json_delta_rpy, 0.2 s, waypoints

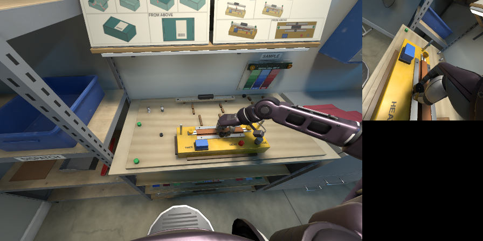R 424 -209 103, 1 0 -100, 42 91 0, 12, tips 12 21 105, 13 54 106, 6 38 59, -8 35 52, -18 34 46. Base. Camera 129 -8 543, 66 -4 -75, -7 -100 0

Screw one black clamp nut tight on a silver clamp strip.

{"arm": {"position": {"x": 0.3, "y": 0.1, "z": 0.4}, "rotation": {"roll": -0.6, "pitch": 0.5, "yaw": 0.0}, "grip": 0.22, "thumb": {"thumb_x": -5.2, "thumb_y": -2.5, "thumb_z": -0.1}, "index": {"index_x": 5.8, "index_y": 4.1, "index_z": -0.1}, "middle": {"middle_x": 0.0, "middle_y": 0.0, "middle_z": -0.9}, "ring": {"ring_x": 0.0, "ring_y": 0.0, "ring_z": -0.3}, "little": {"little_x": 0.5, "little_y": 0.1, "little_z": -1.2}}, "base": {"forward": 0.0, "left": 0.2, "turn_left": 0.0}}
